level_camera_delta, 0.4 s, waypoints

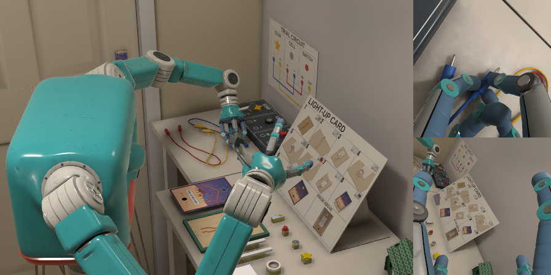R 123 728 1199, 30 11 95, 94 12 -31, 126, tips 0 -73 123, 72 0 123, 0 72 123, -72 0 123. L 71 1141 1957, 11 76 -65, 15 -65 -74, 0, tips 0 18 123, 12 0 124, 0 17 79, -8 0 123. Base. Camera 1159, -1 50 87, 100 2 0

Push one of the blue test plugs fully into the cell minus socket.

R499500499 L501479500501501500500t500500500i487500494m500500500r512500494 B499500500
